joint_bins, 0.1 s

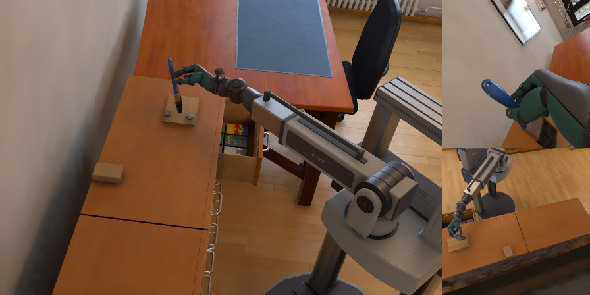R joints 87 87 116 75 -18 5, 187 -795 191, 83 -52 -19, -52 -85 3, 17, tips 15 27 125, 20 58 122, 4 59 122, -8 29 71, -17 31 62. Torso joints 694. Camera 1129 422 1360, -50 -51 -70, -76 64 9

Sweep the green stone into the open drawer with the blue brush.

128 125 127 140 128 115 6 128 128 128 128 128 128 128 128 128 128 128 128 128 128 128 128
